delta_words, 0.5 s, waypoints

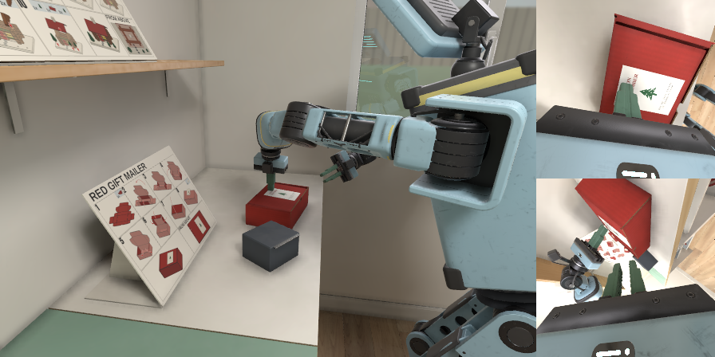R 217 413 1184, -81 29 -52, 48 82 -30, 14. L 18 440 1146, 3 98 17, 94 3 -34, 0. Base. Camera 535, 1 34 94, 100 -2 0

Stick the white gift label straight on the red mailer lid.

R right 22 up 3 near 6 tipaway 0 open 25 L left 1 down 7 tipaway 0 open 1 B500500500
